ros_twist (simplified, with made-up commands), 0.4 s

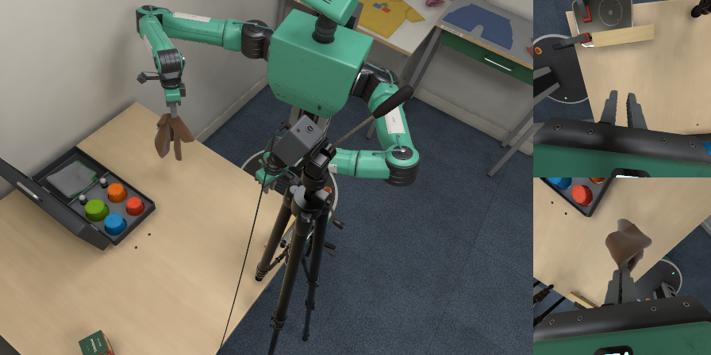R 465 -365 347, 10 7 -99, -76 -63 -12, 2. L 505 39 221, 0 -1 -100, 91 -42 0, 16. Base. Camera 1294 264 1418, -56 -17 -81, -43 90 11

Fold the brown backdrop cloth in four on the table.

right_twist: {linear: {x: -0.025, y: 0.177, z: 0.006}, angular: {x: -0.05, y: 0.05, z: 0.48}}
right_gripper: {position: 0.001}
left_twist: {linear: {x: 0.000, y: 0.000, z: 0.000}, angular: {x: 0.00, y: 0.00, z: 0.00}}
left_gripper: {position: 0.016}
cmd_vel: {linear: {x: 0.000, y: 0.000}, angular: {z: 0.000}}
